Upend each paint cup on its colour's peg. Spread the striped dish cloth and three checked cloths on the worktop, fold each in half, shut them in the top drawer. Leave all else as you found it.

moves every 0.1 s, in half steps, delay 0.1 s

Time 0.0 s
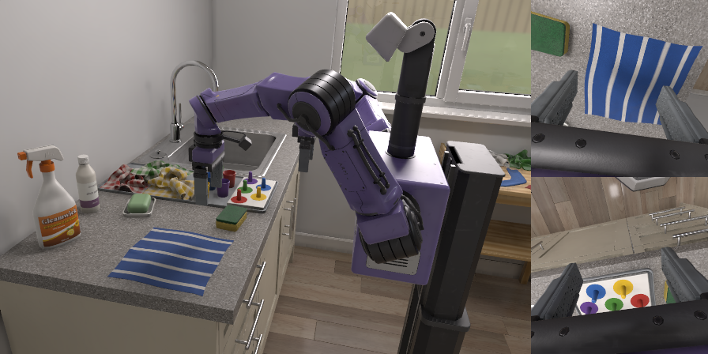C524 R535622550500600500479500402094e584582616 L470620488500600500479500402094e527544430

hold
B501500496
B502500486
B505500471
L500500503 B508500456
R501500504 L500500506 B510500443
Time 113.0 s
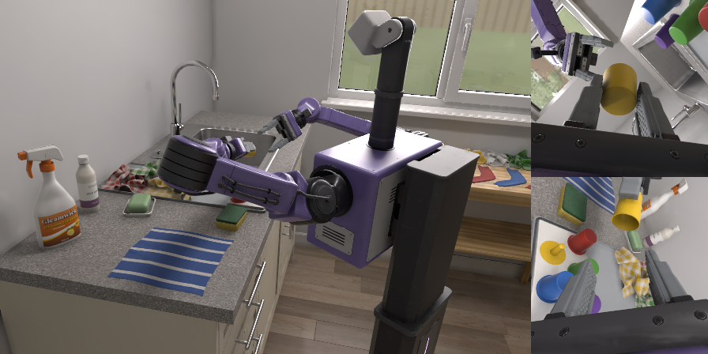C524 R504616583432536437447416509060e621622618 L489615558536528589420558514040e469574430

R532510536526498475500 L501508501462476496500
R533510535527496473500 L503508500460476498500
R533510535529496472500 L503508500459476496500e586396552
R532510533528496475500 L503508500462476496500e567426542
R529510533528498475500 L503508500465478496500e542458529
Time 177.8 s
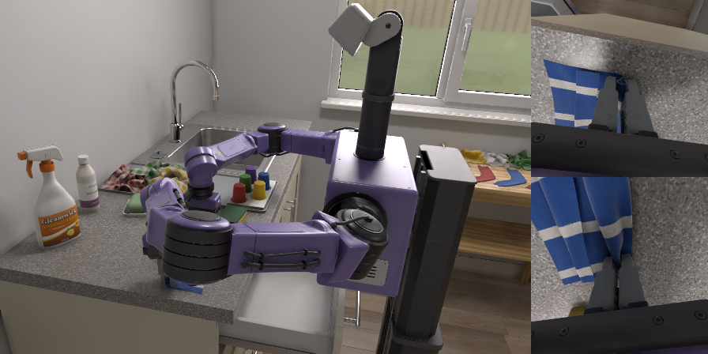C524 R462660504500600500402500521008e508610573 L451660453502600499402503521011e481585378

L509508498500500500494
L509506498
hold
hold
L501508499500500497490
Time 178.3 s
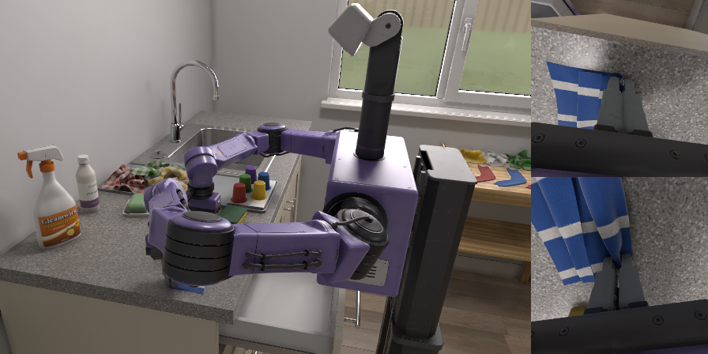C524 R462660504500600500402500521008e508610573 L453660453502600499402502522005e482584378

hold
hold
hold
R503500500 L501500499501500501500
R507492499501500501500 L506494498500498503500
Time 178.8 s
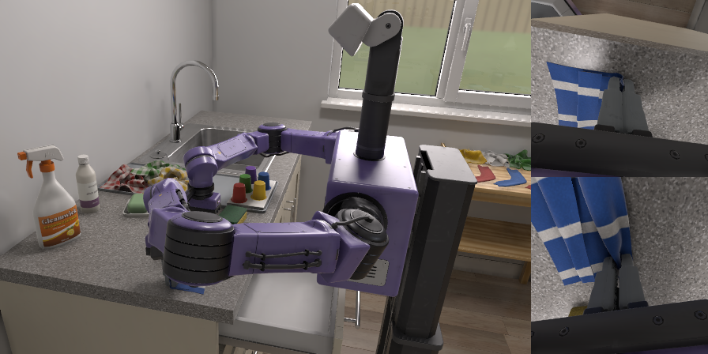C524 R462660504500600500402500521008e508610573 L453660453502600500402503522004e481584378

R511482498501500504500 L509484498501498504500
R514472498 L513472497501500507500
R516464497501500507500 L516462497502500509500
R520460496501500507500 L517460495501500510500
R520458496501498507500 L517458495501500510500
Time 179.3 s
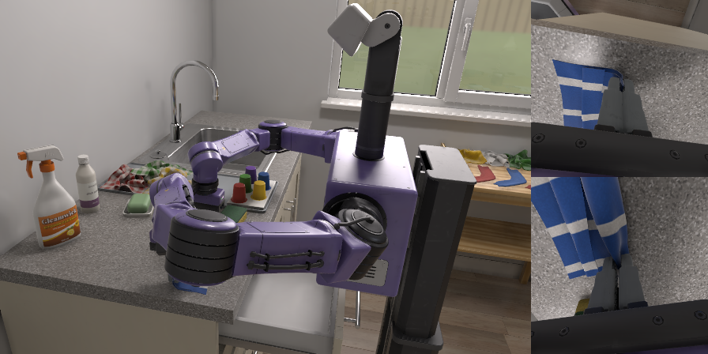C524 R465656503497600501402496521008e509608574 L455656452498600501402498521004e483582375

R520458496501498507500 L517458495502500509500
R520460496501500507500 L519458497502500509500e518488481
R520460496501500507500 L519460497502500509500
R520464496502500509500 L519464497501500510500
R520466496502500509500 L516466497501500510500
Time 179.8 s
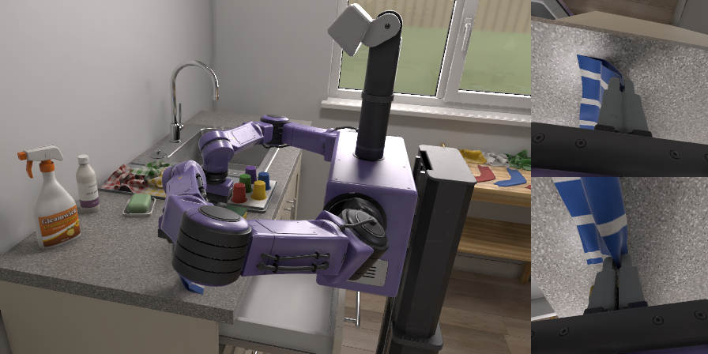C524 R469647502491600502403491520008e510603576 L459647451491600502403491521004e487579371

R519468497502500509500 L516468497502500511500
R520468496504500510500 L519468497502500511500
R520468496502500511500 L519468497502500511500
R520468496502500511500 L519468497502500511500
R519470497502500511500 L516470497502500511500
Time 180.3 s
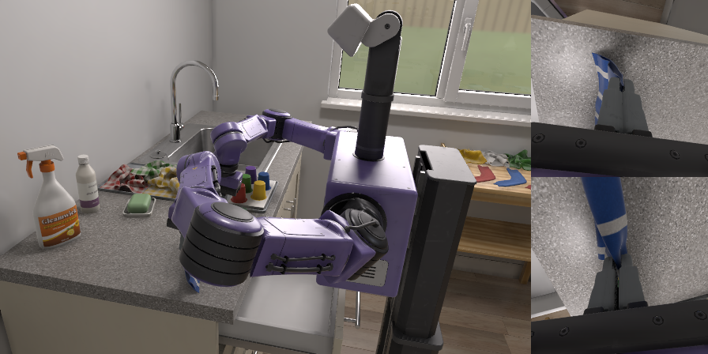C524 R473640501484599504404483520008e511599577 L462640451483599503404483521004e491576368

R516474497502500509500 L516474497504500510500
R514478498502500509500 L511478498502500509500
R511482498501500507500 L509484498501500507500
L504490499
L503496500500500503500
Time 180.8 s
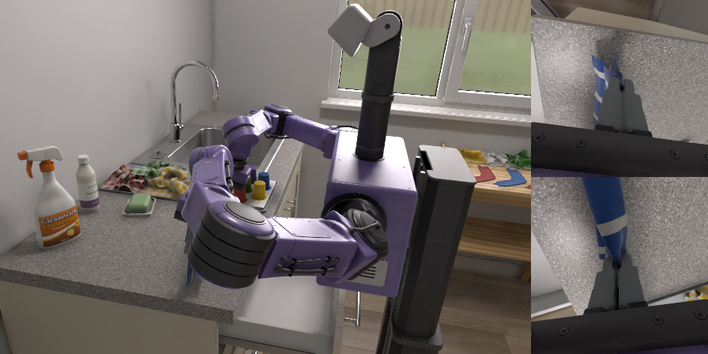C524 R476635500477597505405477520008e511596577 L465636450477597505405476520004e494574366

R500498500501500501500
R500500500
hold
hold
hold
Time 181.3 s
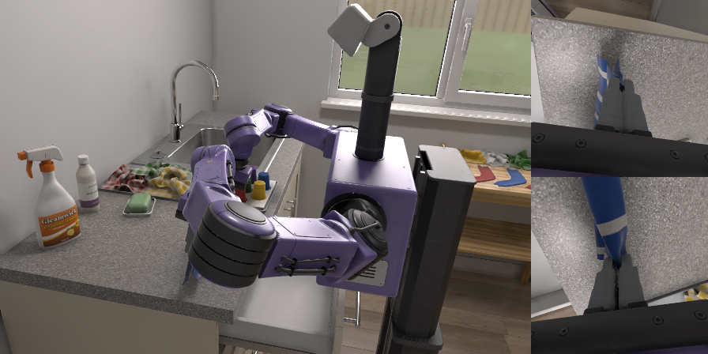C524 R476635500476597505405476520008e511595577 L465635450476597505405476520004e495574365

hold
hold
hold
hold
hold
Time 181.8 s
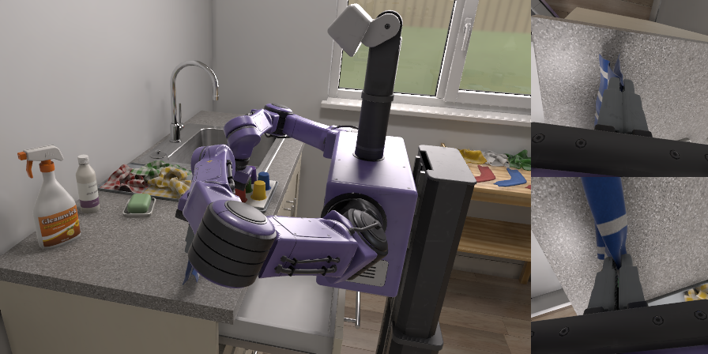C524 R476635501476597505405476520008e511595577 L465635450476597505405476520004e495574365

hold
hold
hold
hold
hold
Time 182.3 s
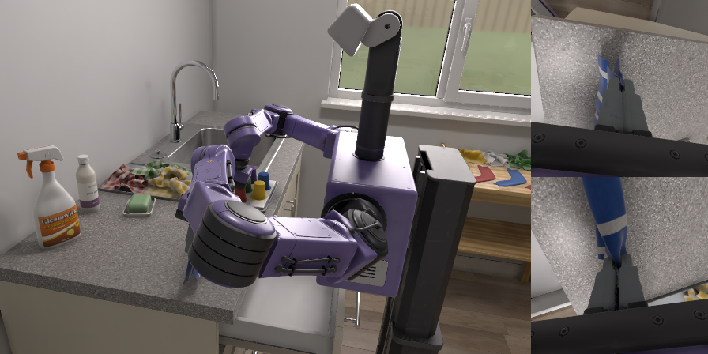C524 R476635501476597505405476520008e511595577 L465635450476597505405476520004e495574365

R497506500499500499500 L497506500500500497500
R493514501498500494500 L496512501500500494500
R489524502498500491500 L490522501499500493500
R487530503498500489500e496526498 L487528503499500490500e482514510
R484532503498500489500 L484532503498500489500e479516513
R481532503498502489500 L483532505498500489500e479516516
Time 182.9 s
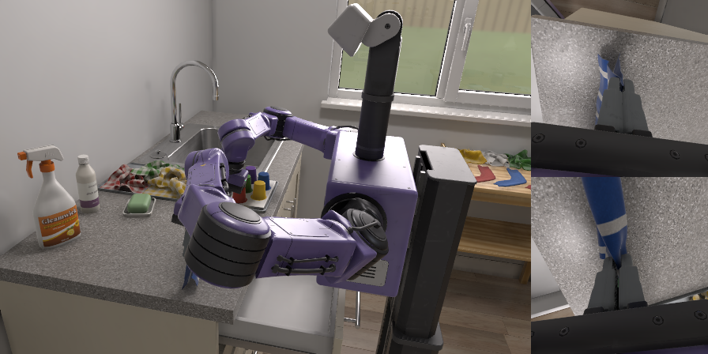C524 R474639501481598504404481520008e511597577 L464639450481598505404480520004e493575366

R480532504496502490500 L480530504498500489500
R478528506496500490500 L477528504498500491500
R476524506496500490500 L474524504498500491500
R473522505498500489500 L473522505498500491500
R471524504499500490500 L471522507499500490500
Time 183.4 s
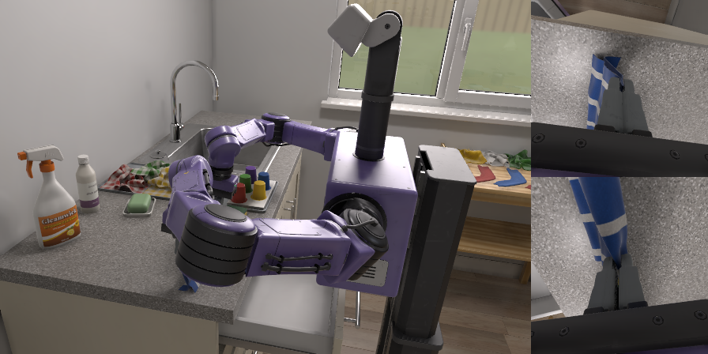C524 R470645502489599502403489521008e510602577 L459645451488599503403488521004e489577370

R470522505498500491500 L470522505499500490500
R468522507498500491500 L468522507499500490500
R468520507498500491500 L468520507498500491500
R468522507496500490500 L470520508496500490500
R470522508498500489500 L471522507498500489500
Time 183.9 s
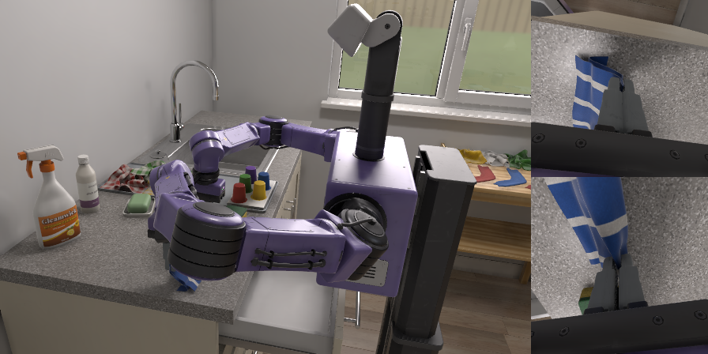C524 R464649503496600501402496521008e509604575 L453649453496600501402496521004e485579374

R470522508498500489500 L470522505498500489500
R471522507498500489500 L470522505498498489500e479518527
R470524505497500487500 L470524505497500487500
R470524505497500487500 L468524507498500486500
R468524507497500487500 L470524508498500486500
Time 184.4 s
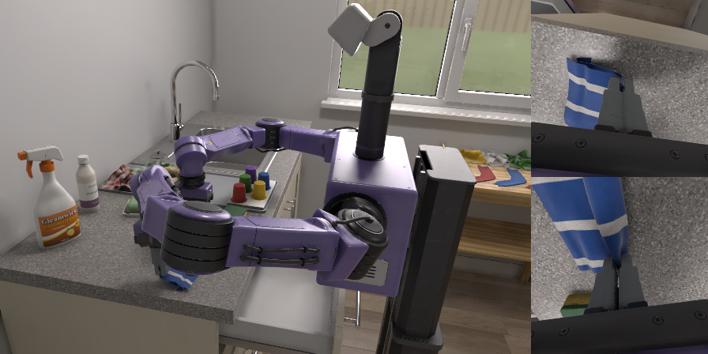C524 R457654504505600499402505521008e507605571 L447654454505600499402505521004e481582380

R473520505497500487500 L471522507498500486500
R477518504498500489500 L477518504498500489500
R483514505498500491500 L483514505498500491500
hold
R494504502500500497500 L496504501
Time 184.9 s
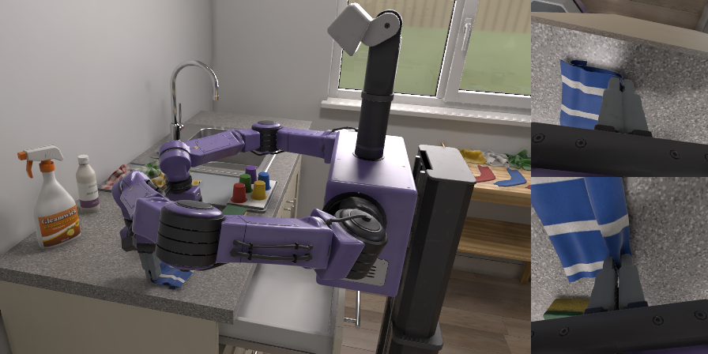C524 R452658506514599497403514521008e504606567 L441658455514599498403514521004e477585387

hold
hold
hold
R497498500500500500522 L497498500500500497526
R496496501 L496496501
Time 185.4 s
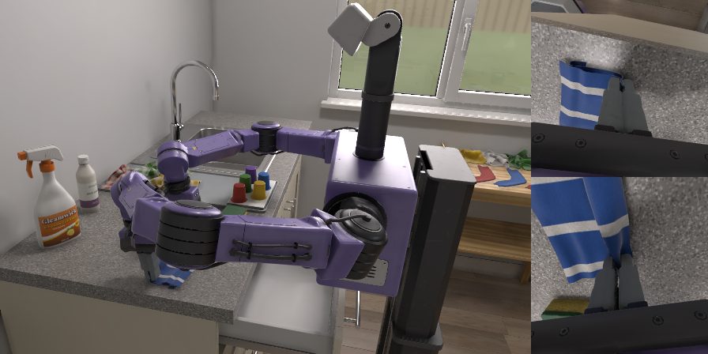C524 R452659506515599497403515521013e504606566 L441658455514599497403514521004e477585388

R493494501 L491496502
R491490502500500500516 L491494502499500499516
R490484501 L491486502
R491476502501500501500 L491476502500500503500
R493468501500500503500 L491466502
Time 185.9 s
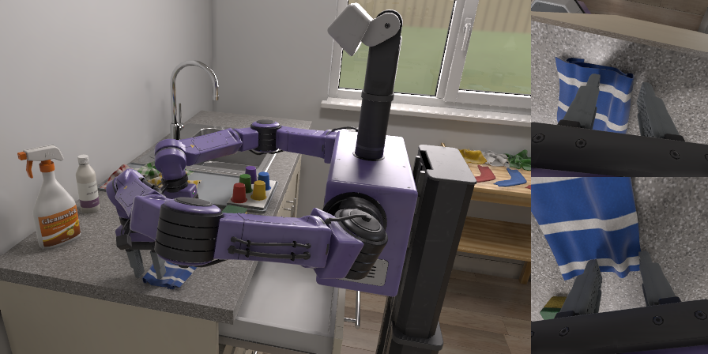C524 R450657506515599497403515521046e503605565 L439657456515599497403516521046e476585389

R493460501501500504500 L491460502501500504500
R493456501500500506500 L491458502501500504500e506486498
R493456501501500504500 L491456502500500506500e506486498
R493462501501500504500 L493462501501500504500
R493468501501500504500 L494468500501500504500
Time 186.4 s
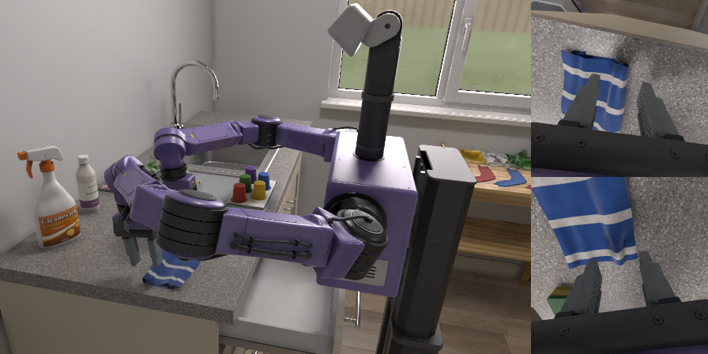C524 R449649506512599497403512521046e503601565 L438649456512599497403512521046e477581389

L497480500
hold
R500498500
hold
hold
R500506500501500501500 L503508500500500503494
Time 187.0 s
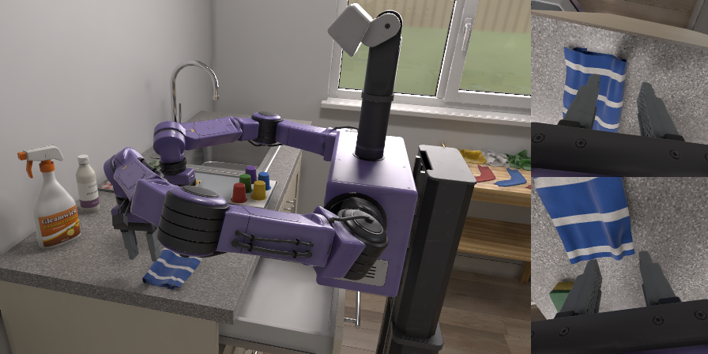C524 R448645506510599498403510521046e503599565 L437645456511599498403511521046e478580389

R500514500501500504500 L506516498501502507500
R500524500502500509500 L509526498501502510500
R500530500502500511500 L510530496502500511500
R500532500502500511500 L511534498502500509500
R500534500502500509500 L510534499502500509500
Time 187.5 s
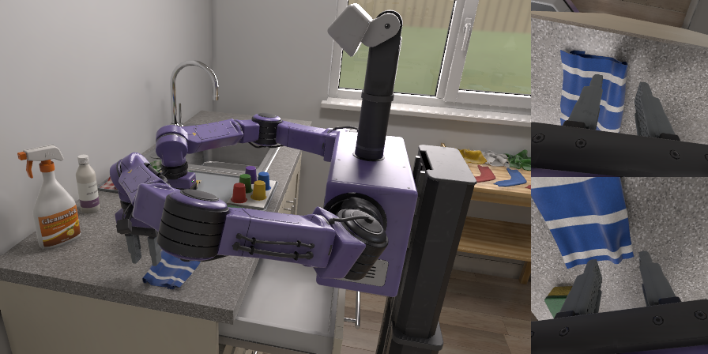C524 R448649506506600499402506521046e504600566 L438649456506600498403506521040e479581387

R500534500 L507534499
R500532500e503522503 L503532500
R500530500e503522503 L500530500
R500528500e503522500 L500528500
R500524500 L500524500e494514500
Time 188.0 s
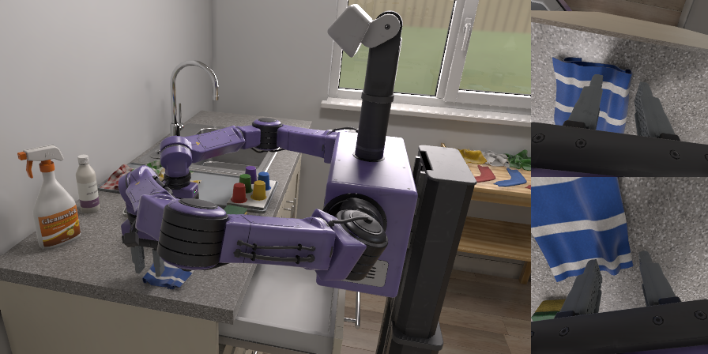C524 R448656506502600500402502521046e504605567 L439656456502600499402502521040e479583385

R500520500 L500520500
hold
R500506500 L500506500
hold
hold
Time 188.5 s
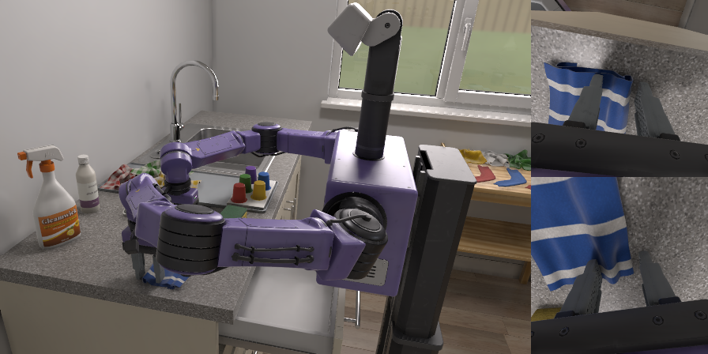C524 R448659506503600500402503521046e504608567 L439660456502600499402502521040e478585385

hold
R500502500
R500504500 L500502500
R500508500 L500504500
R500508500 L500506500
R500510500
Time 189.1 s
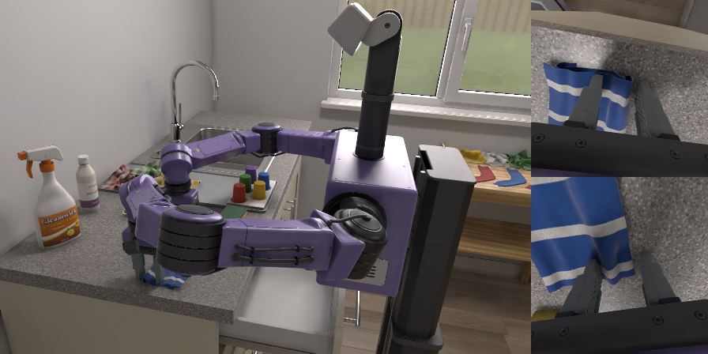C524 R448660506503600500402502521046e504608567 L439660456502600499402502521040e478585385

R500510500
R500512500 L500504500
R500510500
R503508500500500500493 L500506500500500500496
R504508499 L503506500
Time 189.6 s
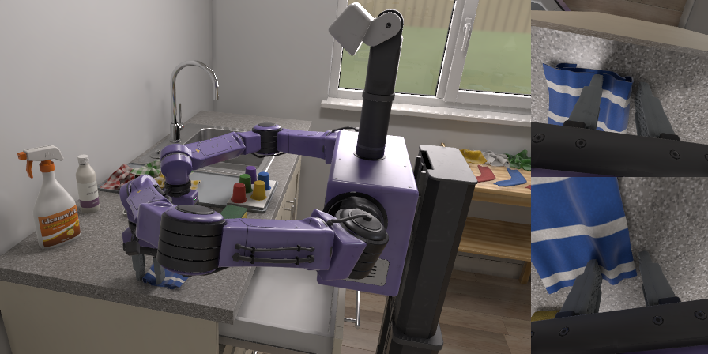C524 R448660506503600500402503521045e504608567 L439660456502600499402502521040e478586385

R506508500501500501494 L504506499500500500491
R506508500 L504506499
R506508500500500500494 L504506499500500500495
R507508499 L506506498
R507508499500500500495 L506506498500500500495
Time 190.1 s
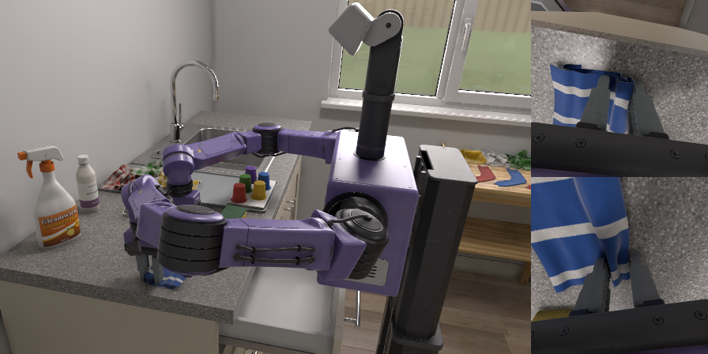C524 R449660506502600500402502521027e505608567 L440660456502600499402502521026e478585385

R507508499 L507506499
R506508500500500500495 L507506499500500500496
R507508499 L507506499
R507508499500500500495 L506506498500500500495
R507508499 L506508498
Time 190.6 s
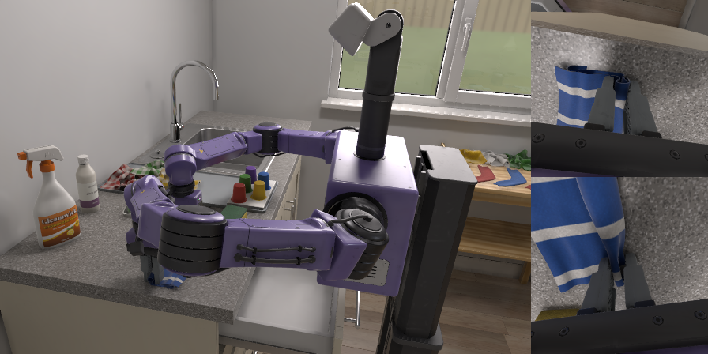C524 R450660506503600500402502521012e505608568 L442660455502600499402502522012e478585384

R507508499500500500494 L507508499501500499494
R507508499500500500494 L509506498501500499494
R507508499
L506508498
hold
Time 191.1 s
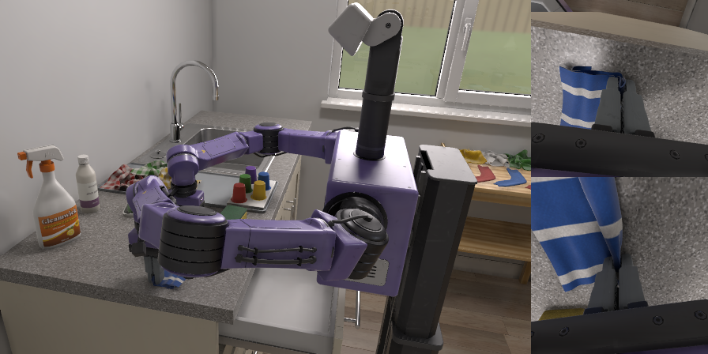C524 R452660505502600500402502521008e505608569 L443660455502600500402502522007e479585383

hold
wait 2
R503504500500500497500 L501502499500500497500
R507498499499500496500 L504496499499500496500
R511488498499500493500 L507488496499500493500
R514480498498500491500 L510478496498500491500
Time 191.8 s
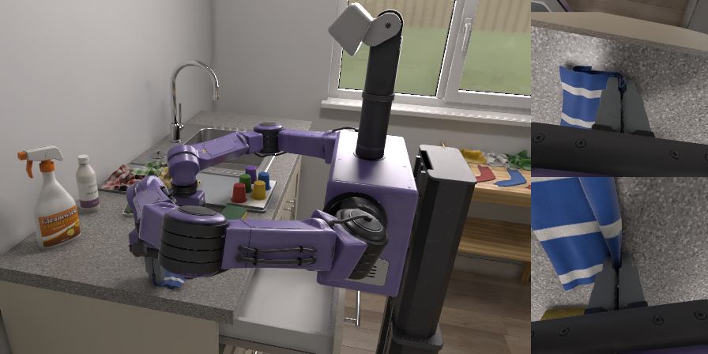C524 R452660505503600500402503521008e505608569 L443660455502600500402502522007e479585383

R517470498498500491500 L510470496498500491500
R519466497498500491500 L511464498498500491500
R520464498496500490500 L511464498496500490500
R517464498496500490500 L511464498498500489500
R514466498498500489500 L510466496498500489500
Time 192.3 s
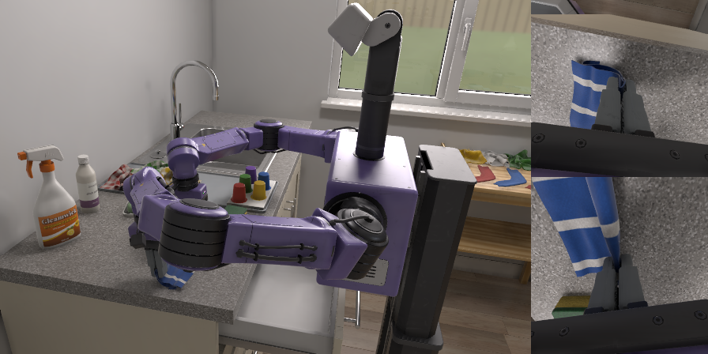C524 R456655505509600498403509521008e505605569 L445654454508600498403509521007e480582383

R511468498498500489500 L509468498498498489500
R507472499498500486500 L503470497497498487500e498494510
R503472500497500484500 L500474497497500484500
R497476503497500481500 L496476498495500483500
R493476504497500481500 L493476501496500480500
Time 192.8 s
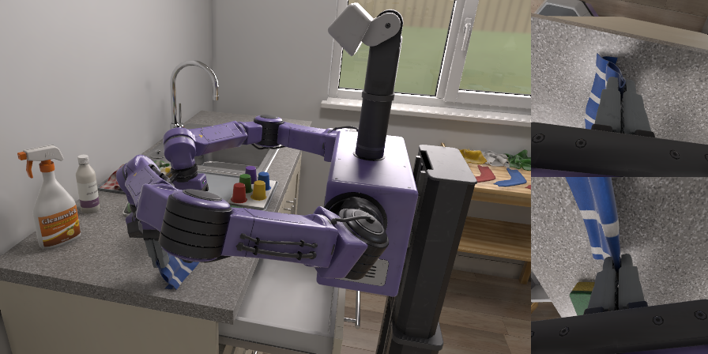C524 R458648504517598496404518520007e505602568 L447648454517598496404518521007e480579385

R490476504497500481500 L491476502494500481500
R491478502497500481500 L491478502497500481500
R491480502497500484500 L491482502497500484500
R494484500497500487500 L493484501498500486500
R496490501498500491500 L496490501498500491490
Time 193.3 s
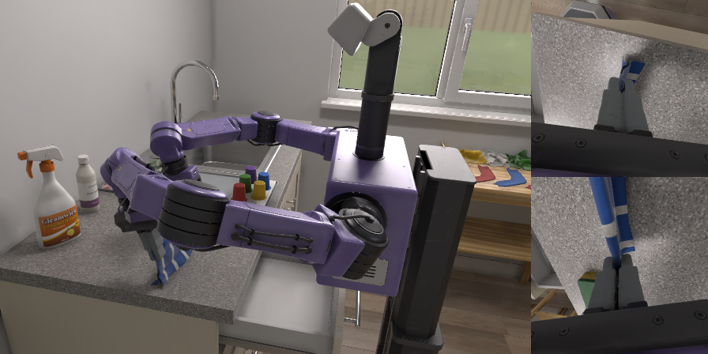C524 R456643505530595494407531520007e502598564 L445643454530595493407531520004e478578391

hold
hold
hold
hold
R500500500
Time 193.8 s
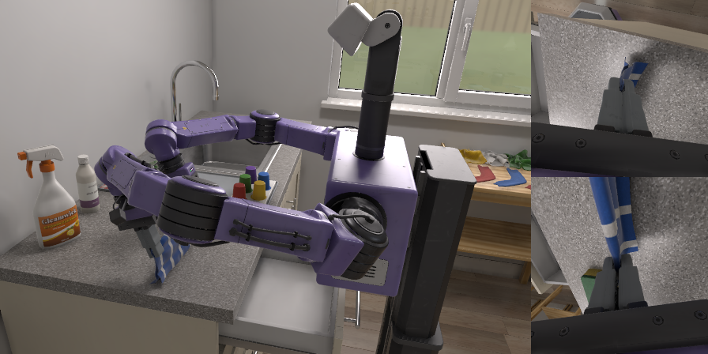C524 R455642505534594492408535519007e502596562 L445642454534594493408535520004e477578393

hold
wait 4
R496500501501500507500 L497500500501500507500
R493500501503500516500 L493500501502500514500
R487498503506500524500 L489498502504500523500
R487496503507502529500 L484496503507500529500
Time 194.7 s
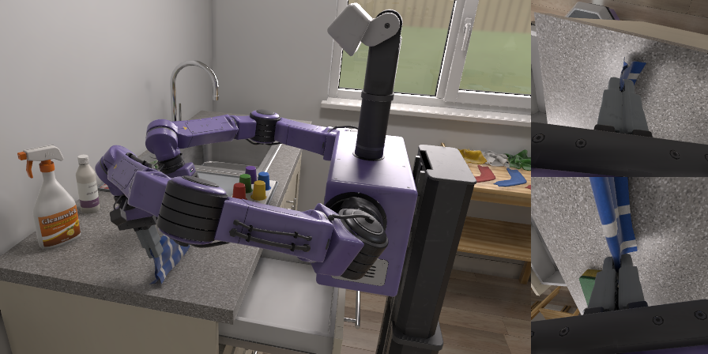C524 R455642505531595493407532520007e502597563 L444642454531595493407532520004e478577392

R483494505508502533500 L480494504508502533500
R478494506508500536500 L477492504509502537500e515500463
R476492506509500540500 L477494504509500540500e515500463
R474492507509500543500 L477492504509500543500e516502461
R474490504509500543500 L474492504509500543500
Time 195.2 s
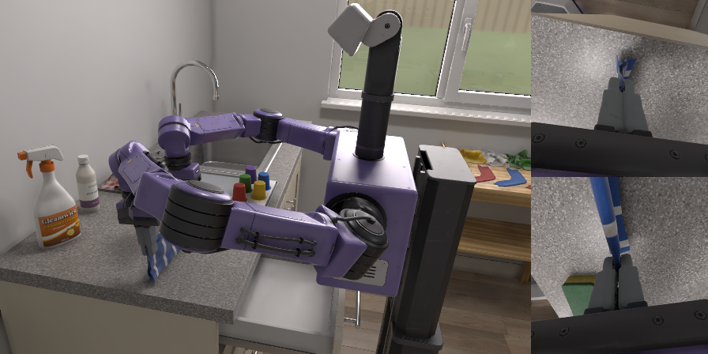C524 R451641506508600498403508521007e504597567 L440641455508600498403508521004e480577386

R476490506509500543500 L474490504509500543500
R476488506509500543500e512506519 L474490504509500543500
R476490506509500543500e512508519 L476490506509500543500
R477490504509500540500e512510519 L477490504509500540500
R480490504508500539500 L480488504508500539500
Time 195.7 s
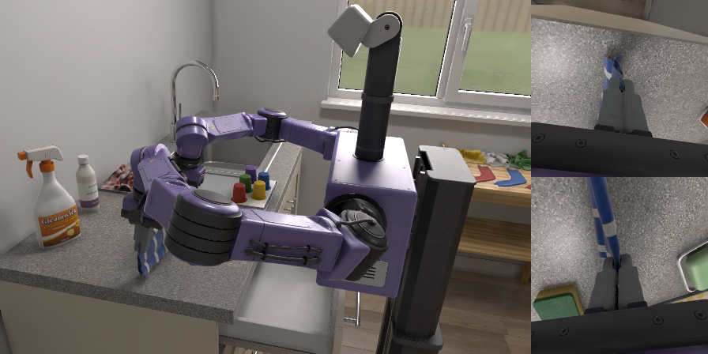C524 R446639507477597505405477521007e507598572 L435640456478597504405477520004e484577379

R483492505506500534500 L483490505508500536500
R487494503507500532500 L487492503507500532500
R497500503506500524500 L499498501506500524500
R509504498505500517500 L509506498505500517500
R520512496502500511500 L520514496503500513500
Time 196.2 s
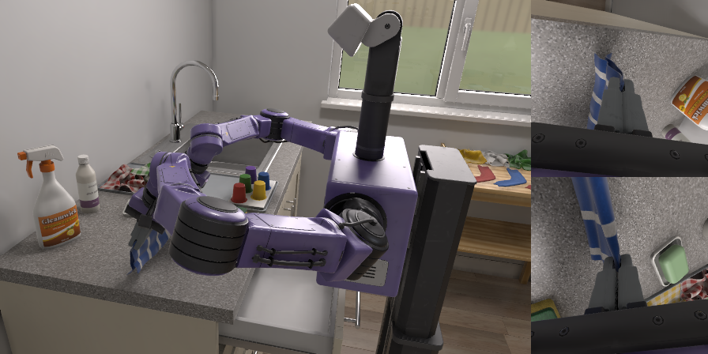C524 R442638508454588510414453519007e509599575 L432638457455589510413454519004e486577374

R530516495502500509500 L529518493501500510500e507514481
R537522494502500509500 L536520492501500510500
R539522492502500509500 L539522492501500507500
R540524491501500507500 L540522491501500507500
R539522492501500507500 L540522491501500507500
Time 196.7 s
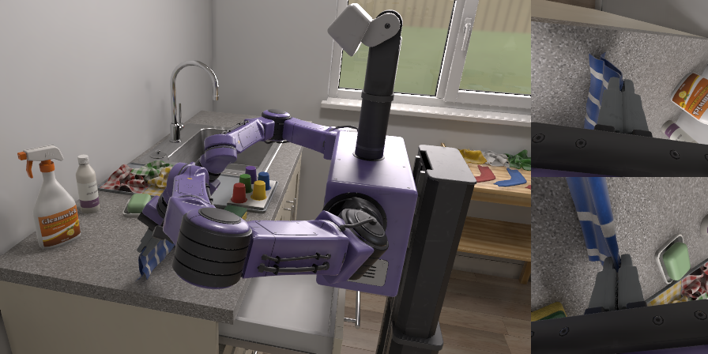C524 R448641507448584511417446518007e511600577 L437641456448585511417447518004e488579370

R537522494501500501500 L539522492500500503500
R537518494500500497500 L536520492499500499500
R534518494499500493500 L533518492499500493500
R534518494498500491500 L533518492499500493500
R534518494498502491500 L534518494498500491500
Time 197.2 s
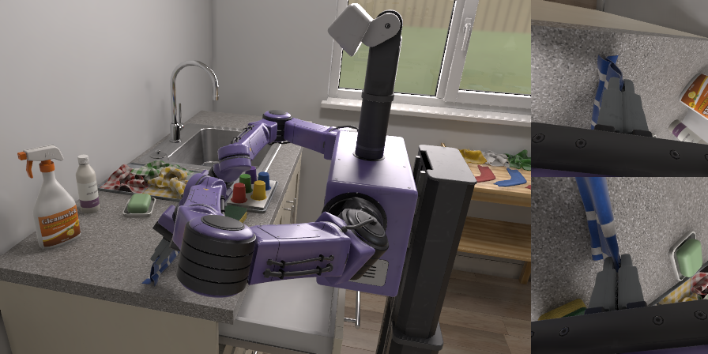C524 R456645505447584511418445518007e512601578 L445645454447584511418446518004e489580368

R534518494499502490500 L534516494498500491500
R534516494499500490500 L533516492498500491500
R532516493499500490500 L532516493498500491500
R532518493498500489500e501516501 L532520493497500487500e499510496
R530520495497500484500 L532520493497500484500e499508499
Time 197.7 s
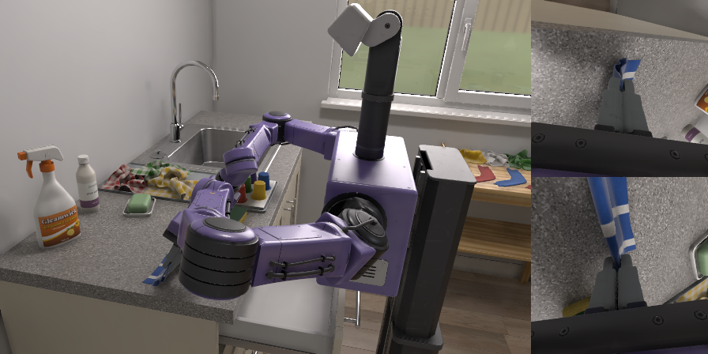C524 R463649504452587510415451519007e512602579 L452649453452587510415451518004e490580367

R530524495496500480500 L530524492496500480500
R530524495494500476500 L529524493496500477500
R529524493494500476500 L529524493494500476500
R529522493494500476500 L527522495494500476500
R524518494497500479500 L524518494496500477500
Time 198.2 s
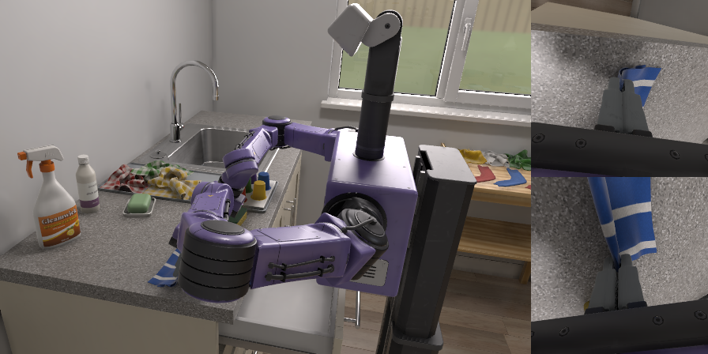C524 R469654502465593507409464520007e512606579 L458654451465593508409464520004e490581367

R520514496497500481500 L520514496497500481500
R511510498
L507504499499500493500
R503502500
hold
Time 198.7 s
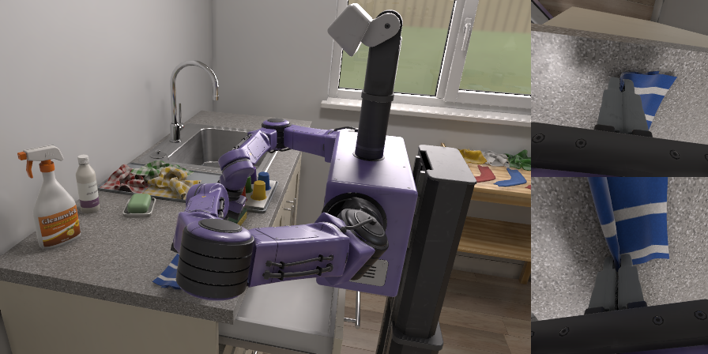C524 R472657501476597505405475521007e512607578 L462656451476597505405475520004e489581368

hold
hold
R499492501 L497494500
R496486501 L496486501
R494476502 L493476501499500501500
R493470501 L493470501
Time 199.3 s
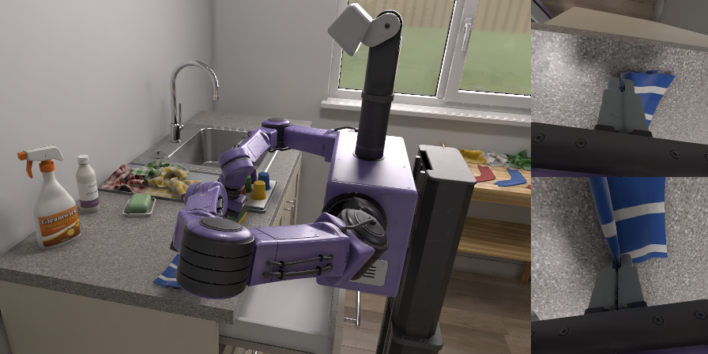C524 R472655501476597505405475521007e512607578 L461655451476597505405476521004e489581368

R491464502 L493466501
R491460502 L490462501
R491460502 L491460502e504492499
R493462501 L493462501
R496462501 L496464501
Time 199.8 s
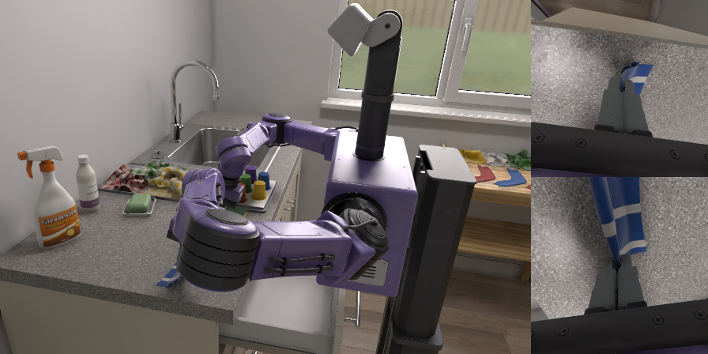C524 R471648502476597505405475521007e511603578 L460648451476597505405475521004e490578368

R499464501 L497464500
R499464501501500499500 L500464500
R501464501 L500464500
R500464500 L500466500
R500468500 L500468500500500500500
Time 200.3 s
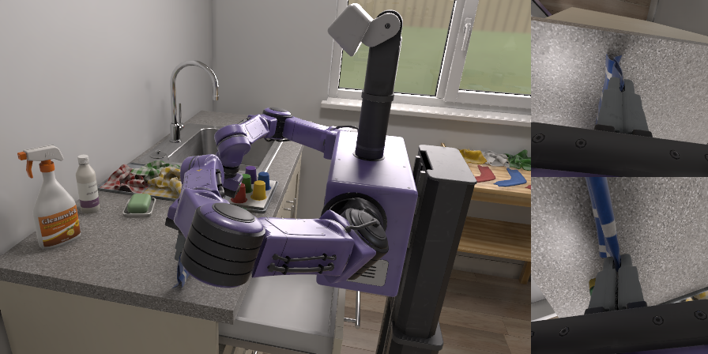C524 R470640502476597506405475521007e511598577 L459640451476597505405475521004e491576368

R500472500 L500472500
R500478500 L500478500
L500486500
R500494500
hold
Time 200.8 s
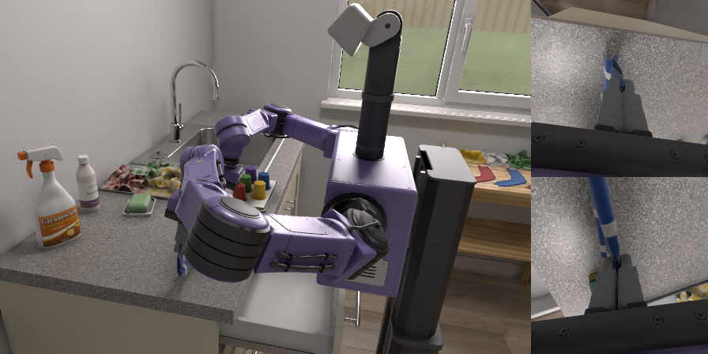C524 R470636502476597506405475521007e511595577 L459636451476597505405475521004e493573368

hold
hold
hold
B498500500
B489500500
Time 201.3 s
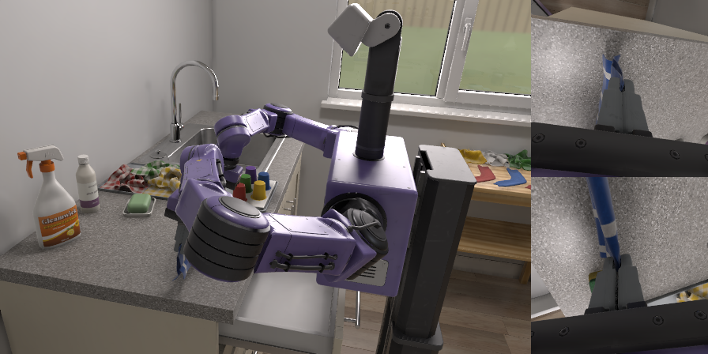C524 R470635502476597506405475521007e511595577 L459636451476597505405475521004e493573368

B474500500
B459500500
B448500500
B441500500
B439500500
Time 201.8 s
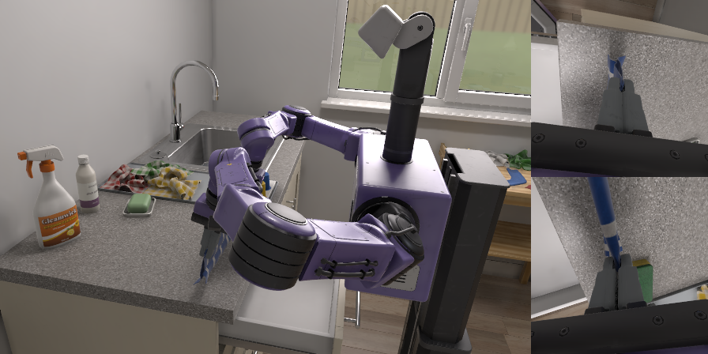C524 R488635498476597506405476521007e526595574 L477636448476597505405475521004e508573365

R499500501 B443500501
B450500501
B461500500
B475500500
R494502502499500499500 B490500500
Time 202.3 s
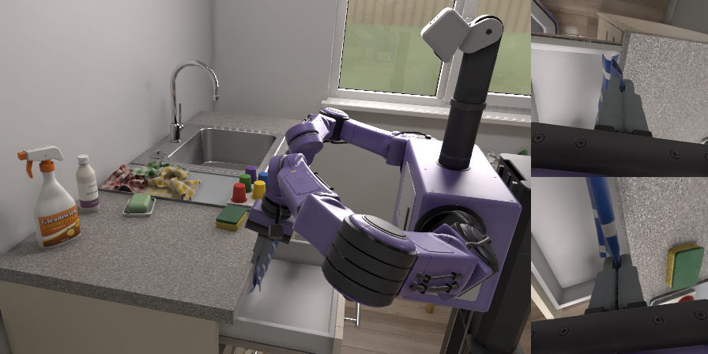C524 R515635493476597506405475520007e553595568 L504635442475597505405475521004e535573359

R491504502
hold
hold
hold
hold
